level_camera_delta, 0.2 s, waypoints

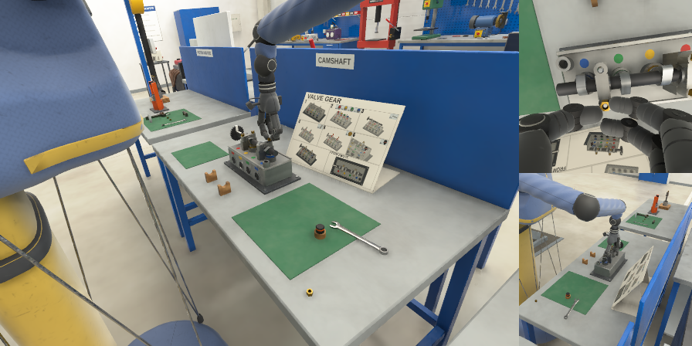R 9 387 989, 1 100 0, -36 0 93, 2, tips 0 -15 159, 15 14 162, -15 4 157. Camera 539, -5 47 88, 100 10 0

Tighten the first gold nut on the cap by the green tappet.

R500501495500550500498t500506496i500490495m500500500
